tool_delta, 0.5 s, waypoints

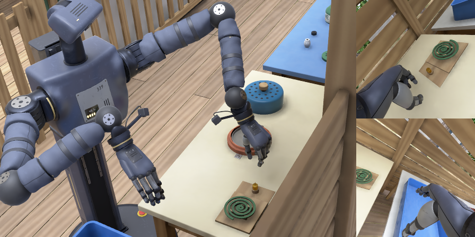R -196 1035 1048, 0 100 0, 66 0 -75, 96, tips 15 -12 123, 21 106 124, 4 106 125, -13 107 122, -28 104 102. L 131 1215 1318, -1 100 1, -59 -1 81, 18, tips 15 -23 124, 15 -70 125, 7 -43 74, -10 -40 66, -21 -40 59. Base. Camera 1290, -6 61 79, 99 11 0

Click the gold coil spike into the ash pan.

R500500500500500500500 L542441511501500514501t500500500i500500500m500499500r500500500l500501501 B500500500
